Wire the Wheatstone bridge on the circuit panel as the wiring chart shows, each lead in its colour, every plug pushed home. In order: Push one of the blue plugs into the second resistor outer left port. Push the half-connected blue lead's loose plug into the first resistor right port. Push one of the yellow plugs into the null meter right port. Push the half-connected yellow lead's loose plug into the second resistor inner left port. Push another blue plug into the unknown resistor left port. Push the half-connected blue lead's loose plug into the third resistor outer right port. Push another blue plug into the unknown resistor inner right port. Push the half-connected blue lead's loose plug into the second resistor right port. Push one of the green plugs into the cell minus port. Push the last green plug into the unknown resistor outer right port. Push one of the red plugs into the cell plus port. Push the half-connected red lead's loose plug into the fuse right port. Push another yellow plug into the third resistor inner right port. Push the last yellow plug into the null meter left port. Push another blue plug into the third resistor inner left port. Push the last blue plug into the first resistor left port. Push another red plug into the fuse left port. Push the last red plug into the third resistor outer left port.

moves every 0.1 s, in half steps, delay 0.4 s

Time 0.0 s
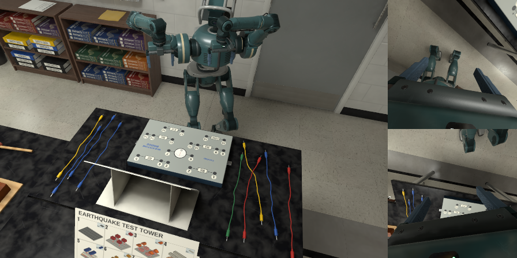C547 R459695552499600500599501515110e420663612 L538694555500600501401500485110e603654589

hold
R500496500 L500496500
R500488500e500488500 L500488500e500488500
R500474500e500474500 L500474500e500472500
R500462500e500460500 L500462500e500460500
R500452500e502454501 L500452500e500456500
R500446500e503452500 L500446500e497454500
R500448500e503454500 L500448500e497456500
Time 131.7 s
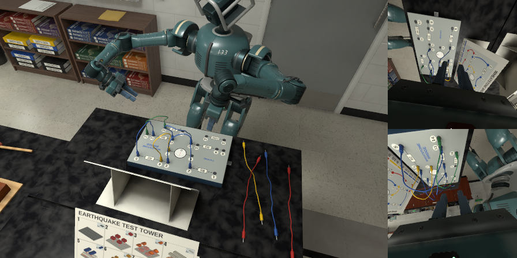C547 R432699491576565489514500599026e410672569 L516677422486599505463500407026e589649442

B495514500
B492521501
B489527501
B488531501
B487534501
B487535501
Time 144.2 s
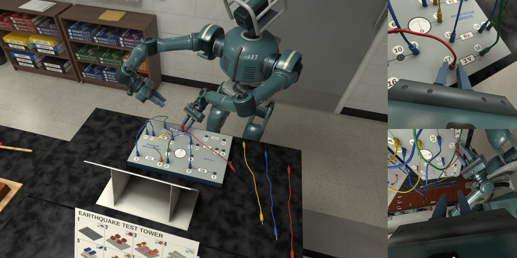C547 R466699481576565489514501599026e443672559 L487754489446572457438500578021e553680457

L567422537501496498500
L581420515505484494500
R504498501 L590428487510470487504
R527492498500496503500 L589444457516460485500
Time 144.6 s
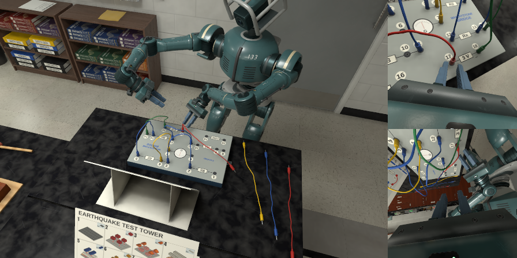C547 R466699481576564489514500599026e443672559 L494745494446572457438500578021e553676456

R552486497501488506500 L588458439520454483500e562478447
R575494503500468513500 L587464427523450482500e577466440
R582506517499448522500 L586466425525450484500e591468441
R582512524496436525500 L586466425525450486500e603468445
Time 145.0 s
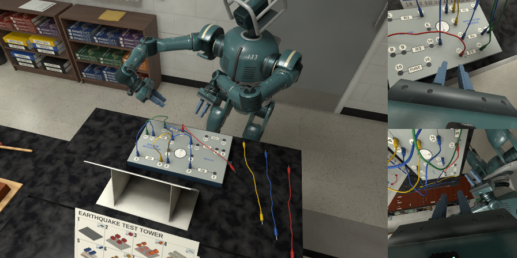C547 R468698482575565490513501599026e443672559 L511730492459579454425499566025e559669450

R578512529495432526500 L588468426526450489500e620464450
R577510530491432526500 L585464426526450492500e628472458
R576512529486432525500 L585464426528452493500e641494465
R578512526483432522500 L585466426530452497500e651502478
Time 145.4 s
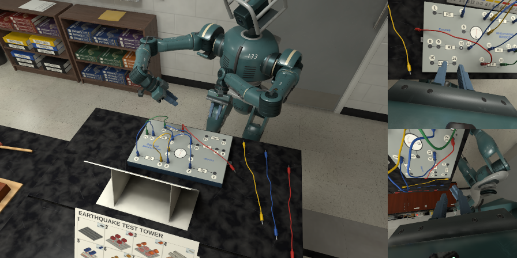C547 R484699484565575513480501598026e445669551 L530723477484590459407500536025e578663437

R579512521482432521500 L585466426528450499500
R579512511478432519500 L585464426528450503500
R577514497476432515500e544470438 L585464426526452505500
R571516475476432512500e553460435 L586466425528452506500
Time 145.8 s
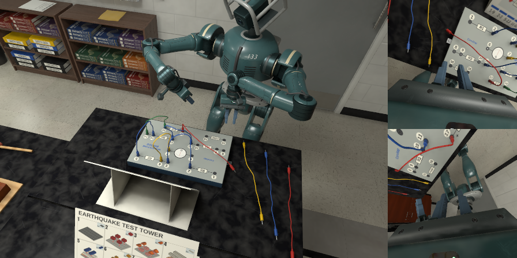C547 R500701490538587532435501576026e450665540 L548716462499597476400500502025e607660430

R559518454473434510500 L585466426527452508500
R545518436471434506500 L585466423524452511500
R532514427472432501500 L582466427522456511500
R520512423471432498500 L576470435514470508500
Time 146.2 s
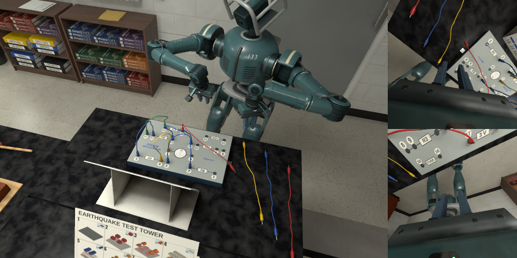C547 R516704489511595529407500536026e459659527 L566708447501600496406500467025e638663434

R514512421472434494500 L565474443506484505500
R510514420472434491500 L538484466502492501500
R508512419474432488500
R507512418475432484500
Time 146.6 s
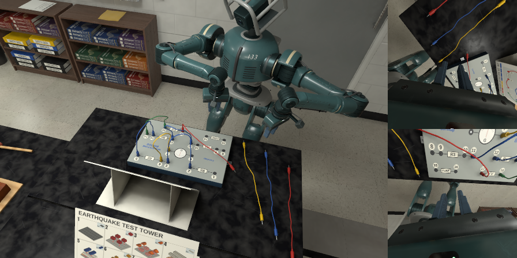C547 R524708475499599511401500486026e468659517 L584701432492599511420500440025e658666444

R511512418476432482500
R520518420478432479500
R529528424481436478500
R540560443488450483500
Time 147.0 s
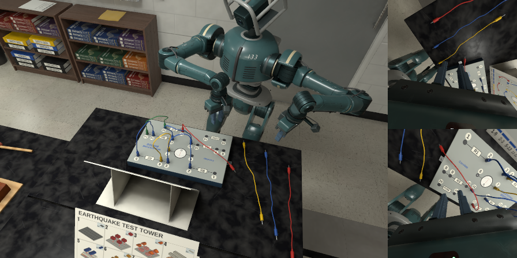C547 R526710458506600493419501441026e471664514 L589699428491599512422500437025e660667446

R547592460492468487500
R542604477496484492500
R527592488
R511556496
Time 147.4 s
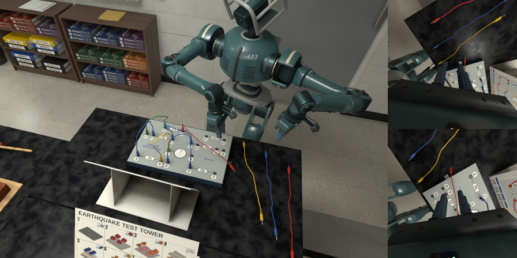C547 R532717442524596487453500412026e476673510 L588699428491599512422500437025e660667446

hold
hold
hold
R511538496504506505500
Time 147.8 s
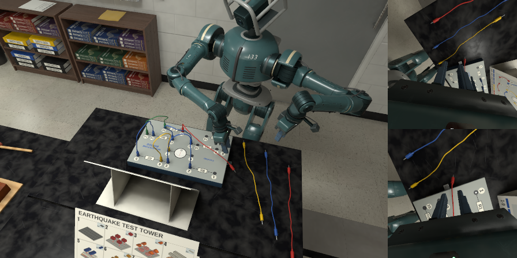C547 R538735439528595488459500409026e481683508 L588699428491599512422500437025e660667446

R524574491504510511500
R530588490506510512500
R526578489504510511500
R522566491504510508500
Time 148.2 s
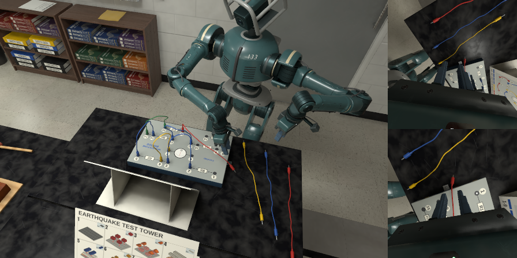C547 R539738439527596488458500409026e482684507 L588699428491599511422500437025e660667446

R518556493502508507500
R511542496501504506500
R506528499
R500514500
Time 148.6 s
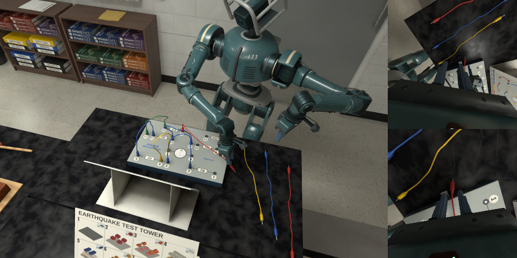C547 R544754436519598490451501413026e493690503 L588699428491599511422500437025e660667446

R500506500
hold
hold
R504500498
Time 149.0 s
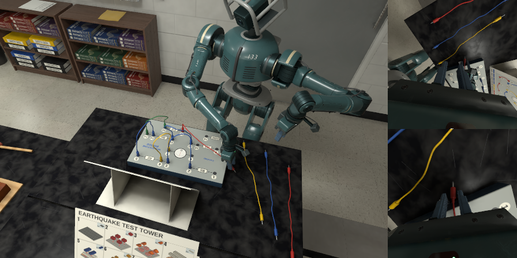C547 R546761436516598490450500414026e497693503 L588699428491599512422500437025e660667446

R506502495
R506504495
R502506497
hold
hold
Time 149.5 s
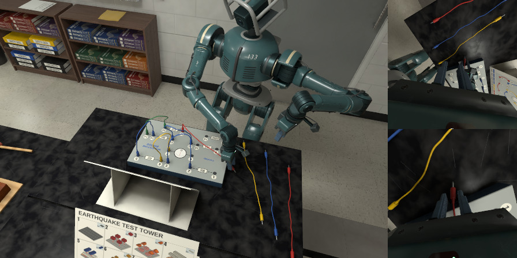C547 R546761436516598490450500414026e498693503 L588699428491599512422500437025e660667446

hold
R500500500500500500474
hold
hold
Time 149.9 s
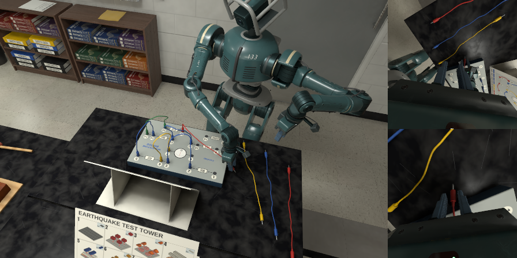C547 R547762435516598490450500414026e499693502 L588699428491599512422500437025e660667446

hold
hold
hold
hold
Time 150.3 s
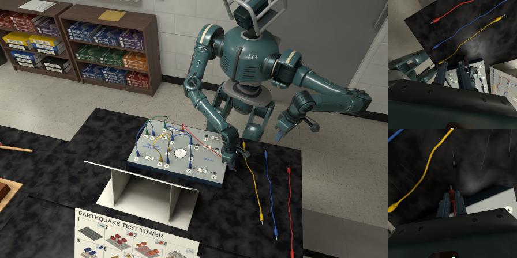C547 R547762435516598490450500414012e499693502 L588699428491599512422500437025e660667446

hold
R499468502
R495436506502496501500
R488414516506482512500
R483414530512466524500
R474422545512452534500
R464436558513446540500
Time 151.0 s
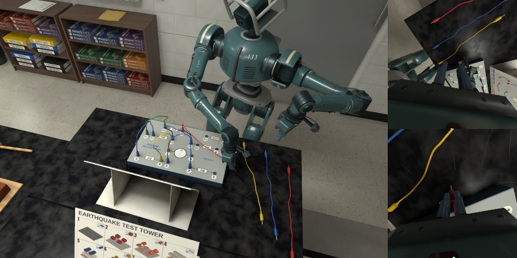C547 R547758435516598490450500413012e497690502 L588699428491599512422500437025e660667446

R454454568509444542500
R452468574505444544500
R449482579501444543500
R447492581498444543500
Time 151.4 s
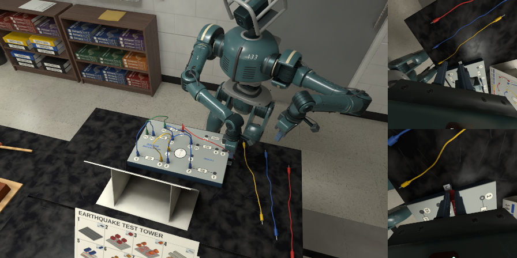C547 R542741442499600499475499403012e495677501 L589699428491599512422500437025e660667446

R446500579493444542500
R447504581489444542500
R449512579485446536500
R453522573483452532500
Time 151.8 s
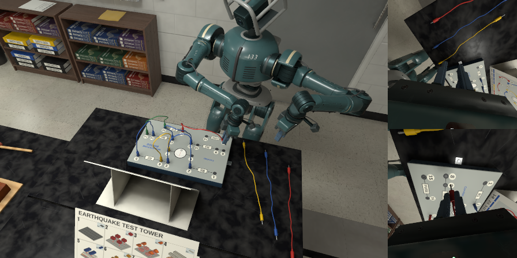C547 R532735458470595494515499401012e488667503 L588699428491599512422500437025e660667446

R465538557489466522500
R478548536494482511500
R490546517498494503500
R497538508
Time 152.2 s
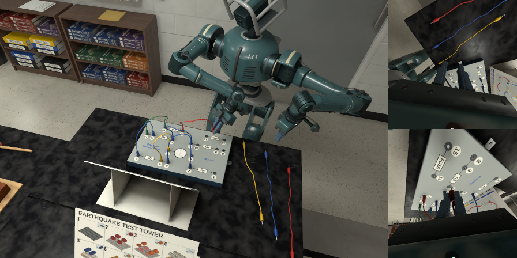C547 R522736474452582469553499415012e482660507 L588699428491599512422500437025e660667446

R500522503
hold
hold
hold
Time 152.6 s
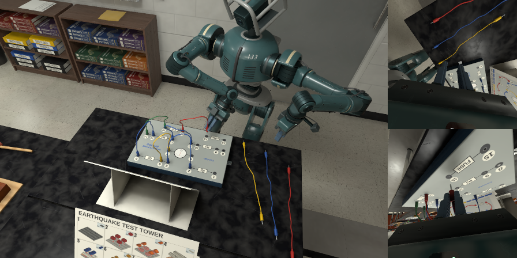C547 R517745481450577460563500422012e482665507 L588699428491599512422500437025e660667446

hold
R497504498
R497510498
R497512500
R500510500
R500510500
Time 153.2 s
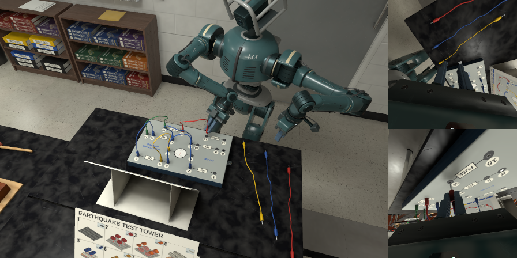C547 R518747481450577460563500422012e482665506 L588699428491599512422500437025e660667446

R500510500
R500506500
hold
hold
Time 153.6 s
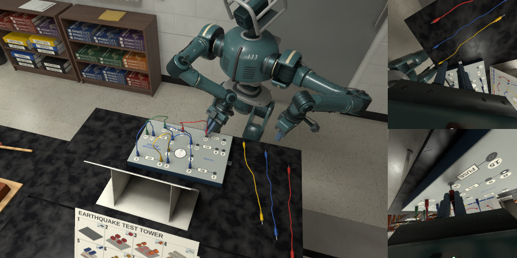C547 R517749481450577460563500422012e482667506 L588699428491599512422500437025e660667446

R500506500
R500510500
R499512502
R499512502
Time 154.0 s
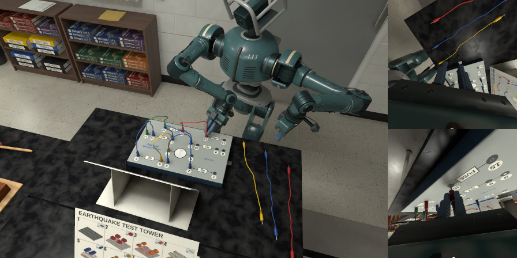C547 R517750481450577460563500422012e482667506 L588699428491599512422500437025e660667446

R500508500
hold
hold
R500504500
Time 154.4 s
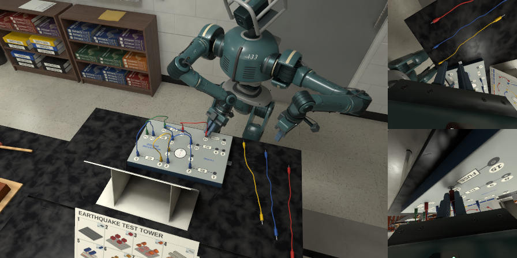C547 R517752481450576459563500422012e483669506 L588699428491599512422500437025e660667446

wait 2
R500510500
R500516500
R500520500
R500524500
R500518500
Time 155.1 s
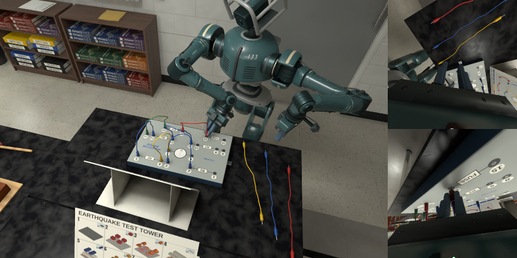C547 R517752481450576459563500422012e483669506 L588699428491599511422500437025e660667446

R500520500
hold
hold
R499510502
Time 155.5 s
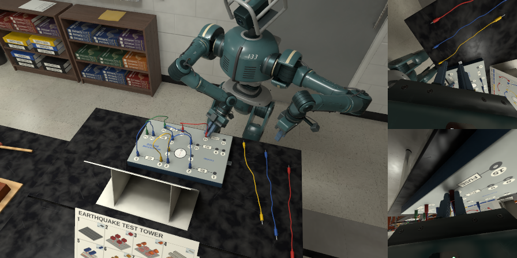C547 R517754481449575459562500422012e484670505 L589699428491599511422500437025e660667446

R499500502
R500498500
hold
hold
hold
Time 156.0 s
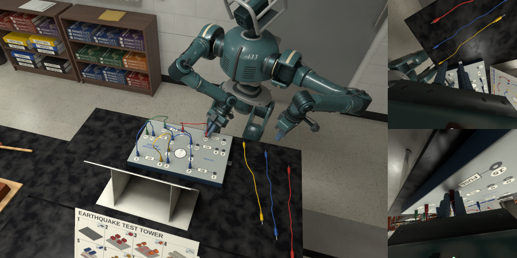C547 R517754481450576459563500422012e483670505 L589699428491599512422500437025e660667446

R500498500500500500510
hold
hold
hold
R502496501 L499502502
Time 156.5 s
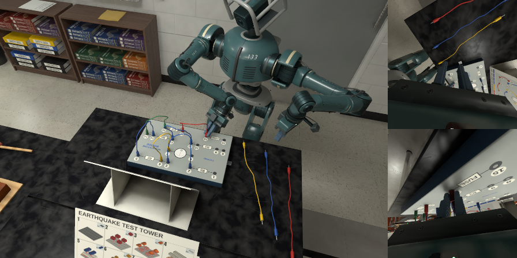C547 R517754481450577460563500422012e483670506 L588699428491599512422500437025e660667446

R512474511 L490510513503504502500
R524446521501502498500 L481524526506510505500
R529416522507514490500 L473548537516522512500
R524396518516526479500 L468570543525536516500
